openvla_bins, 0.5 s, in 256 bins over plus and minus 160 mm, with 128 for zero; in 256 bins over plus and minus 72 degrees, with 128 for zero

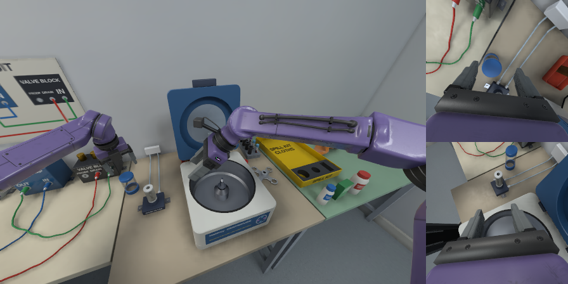R -59 83 455, -66 62 43, -4 -59 80, 60. L -370 97 584, -5 72 70, 76 -42 49, 79. Base. Camera 554, 0 -82 -57

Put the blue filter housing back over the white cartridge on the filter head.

131 126 126 128 128 128 162 129 132 124 117 119 116 215 128 128 128
